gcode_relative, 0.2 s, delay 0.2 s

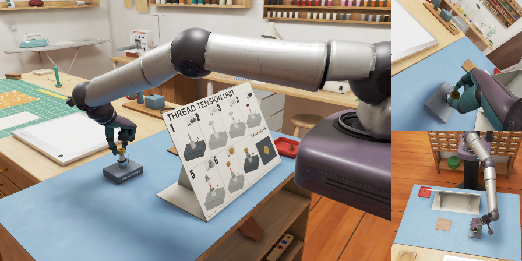R 727 120 95, 1 0 -100, 18 -98 1, 12, tips 19 27 125, 16 63 125, 6 45 63, -10 42 56, -22 41 51. Base. Camera -52 661 546, 60 -70 -39, -76 -65 -1

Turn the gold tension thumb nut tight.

G91 G1 X0.1 Y0.6 Z0.0 A-0.1 B0.0 C15.7 S24.4
M100 (thumb) -3.0 -1.9 0.0
M100 (index) -1.0 4.9 0.0
M100 (middle) 0.0 -1.5 6.6
M100 (ring) 0.1 -1.7 3.8
M100 (little) 0.4 -1.6 3.1
